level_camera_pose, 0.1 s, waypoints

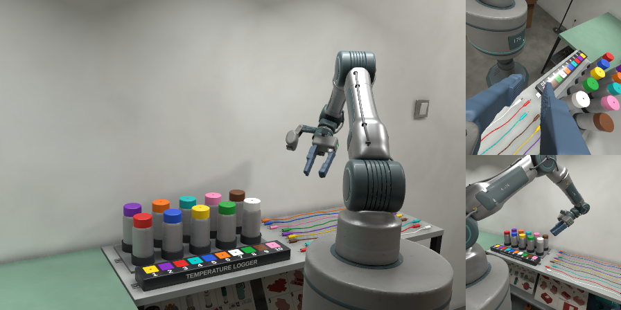R 273 406 1574, -38 68 -62, -88 -6 48, 36. Base. Camera 691, 1 22 98, 100 -3 0
R568602643462568438412494548036 B500500500

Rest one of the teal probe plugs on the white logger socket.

R575609650421540453447494585036
